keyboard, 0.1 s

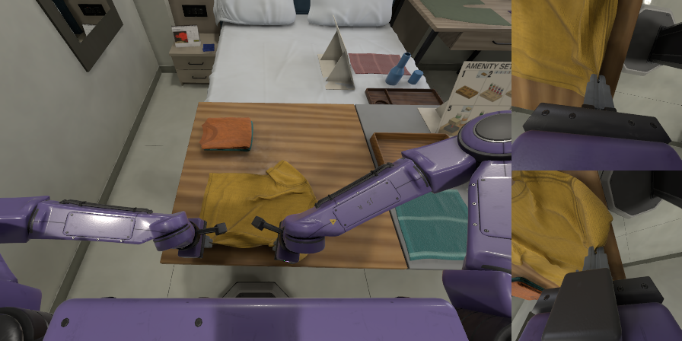R 66 643 154, -16 98 10, -20 7 -98, 3. L -148 673 172, 17 98 12, -2 12 -99, 2. Base. Head 0 57. Camera 737, 0 84 54, 100 0 0

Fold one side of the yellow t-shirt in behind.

R> r4 w6 q1 x1 L> r3 w5 k1 x1
